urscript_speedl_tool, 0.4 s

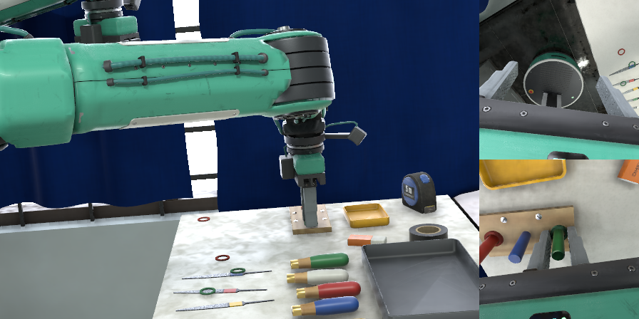R 87 442 1343, 0 100 1, 7 1 -100, 23. L -238 191 1380, 0 100 0, 81 0 -59, 110. Camera 466, -2 24 97, 100 8 0

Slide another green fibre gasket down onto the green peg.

speedl(in_tool([-0.001, 0.001, 0.001, 0.00, 0.00, 0.00]), a=5) # right
rq_move(166) # right
speedl(in_tool([0.000, 0.000, 0.000, 0.00, 0.00, 0.00]), a=5) # left
rq_move(0) # left
